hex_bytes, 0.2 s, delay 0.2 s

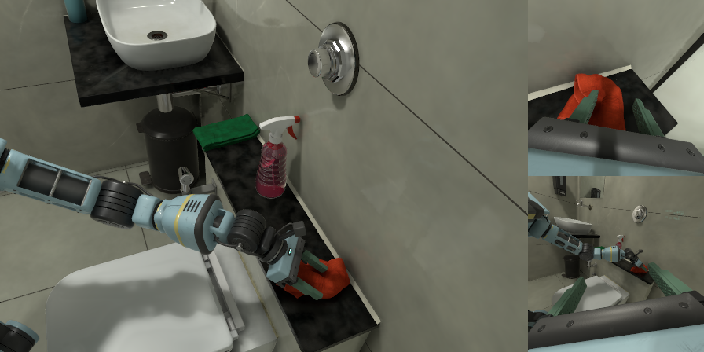R -330 567 114, 44 7 89, 83 -40 -38, 110. L 178 802 499, 81 55 -21, -25 1 -97, 62. Camera 1506, 5 69 72, 100 -7 0

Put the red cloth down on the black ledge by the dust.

8008008008008008000008588136447F07DD7E96FF
